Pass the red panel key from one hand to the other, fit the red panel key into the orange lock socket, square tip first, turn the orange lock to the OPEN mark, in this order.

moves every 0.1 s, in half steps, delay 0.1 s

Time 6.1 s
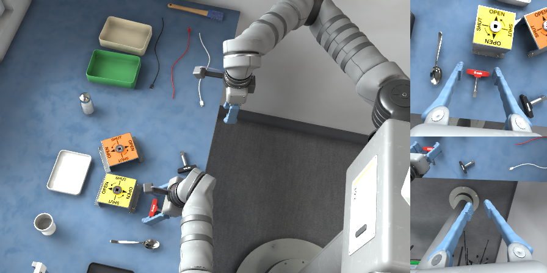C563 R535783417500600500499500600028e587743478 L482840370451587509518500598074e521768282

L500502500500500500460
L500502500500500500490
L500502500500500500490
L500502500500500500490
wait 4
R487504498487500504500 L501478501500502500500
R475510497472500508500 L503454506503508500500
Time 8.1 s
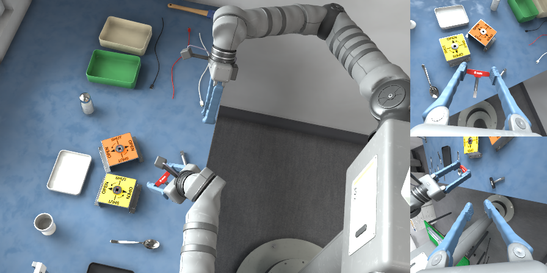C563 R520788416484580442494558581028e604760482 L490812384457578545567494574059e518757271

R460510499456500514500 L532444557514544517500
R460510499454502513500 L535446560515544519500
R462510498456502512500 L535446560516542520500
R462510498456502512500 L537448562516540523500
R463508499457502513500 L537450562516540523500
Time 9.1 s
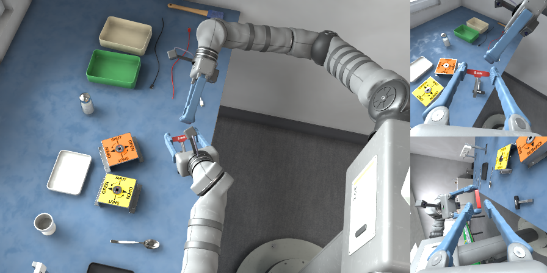C563 R506791415474534410482590539028e606779474 L503793406471557577595506531059e517757272

hold
hold
hold
R494506476
R487514454500502500500e489526480
R483518442
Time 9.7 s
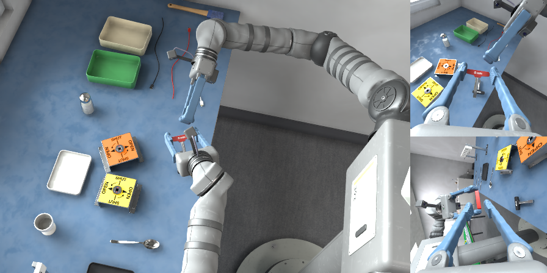C563 R506791415474533409482590539028e606780473 L503793406471557577595506530059e517757272

R484518446
R488516456
R491512464
R493508479
hold
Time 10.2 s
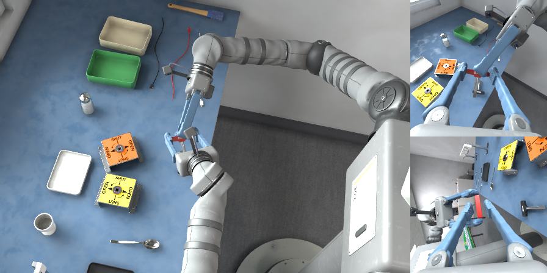C563 R503795404473533410482590539028e603785469 L503793406471557577595506530059e517757272

hold
R500500500499500501472
R500500500
hold
hold
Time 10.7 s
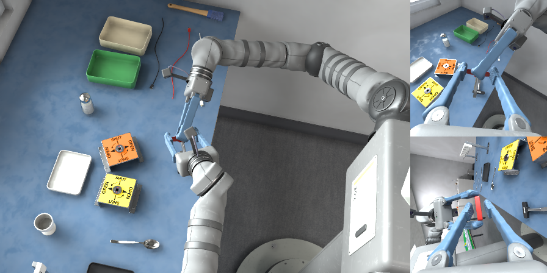C563 R502795403473533409482591538027e602786468 L503793406471557577595506530059e517757272

hold
hold
hold
hold
L500500500500500500516
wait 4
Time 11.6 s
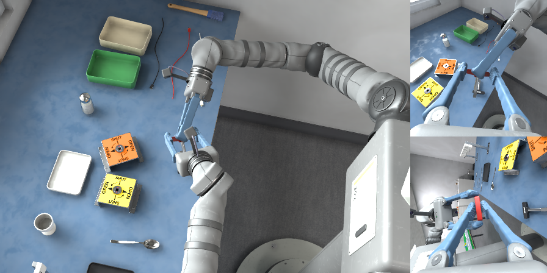C563 R502795403473533409481591538010e602786468 L503793406471557577595506530062e517757272

hold
L503494489
L509482472
L511470448
L512464425e502468426
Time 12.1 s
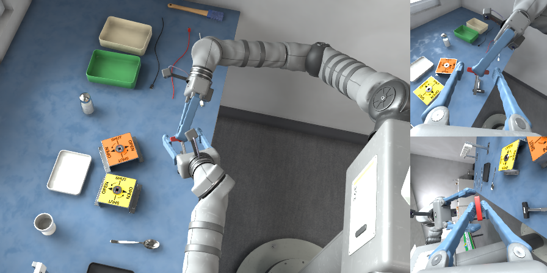C563 R502795403473533409481591538010e602786468 L504792403471557577595507531075e517756270

R492502500506504494500 L510464405
R479506504517512486500 L507466391
R464508506526518478500 L502468383
R459510509530522474500 L499474377
R456510509533524474500 L495478378
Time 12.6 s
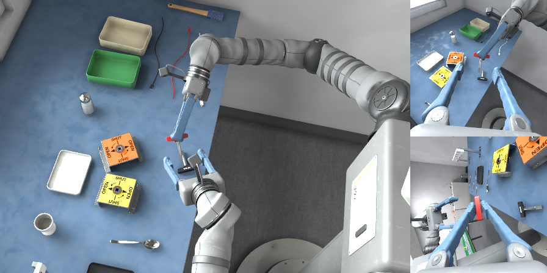C563 R499797403471544415492588548010e600784469 L505784382471557577595507531075e520750251

R454510510533526474500 L492482381
R456510512533526474500 L492486389
R456510512532528475500 L491490401
R456510512533528477500 L492492425
R456510512533530480500 L495496457
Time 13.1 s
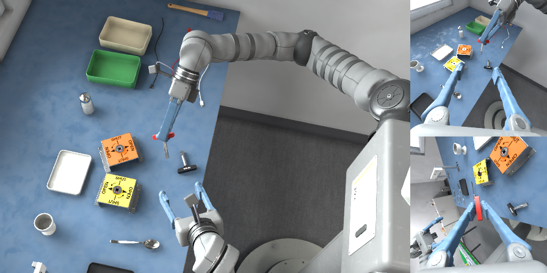C563 R489799405467568434518573566010e590775470 L504781358471557577595507531075e531744226

R456510512533530480500
R456510512532532481500
R457510510533532482500
R459512512533532482500
R459512512533532485500
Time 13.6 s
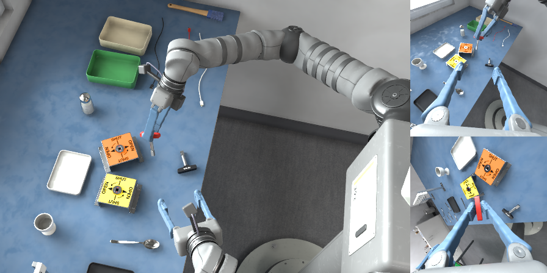C563 R480801407466585460544552574010e578767466 L503780354471557577595506530075e534743222

R459512512533534485500
R459512512533534488500
R459512512534534490500
R459514512533534491500e436454450
R460514510534534492500e438442449
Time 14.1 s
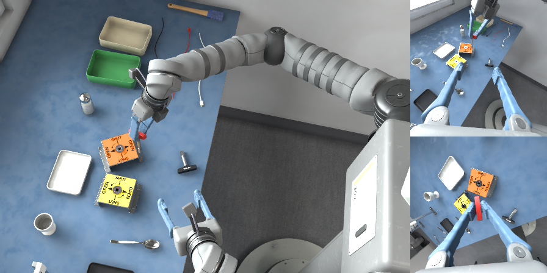C563 R471804410469595489566529570010e564760458 L503780354471557577595506530075e534743222

R460514510534536492500e439434445
R461516512534536495500e439432436
R461518512535534497500e441436429
R464520512534534498500e443444419
R466522510535534500500e446452408
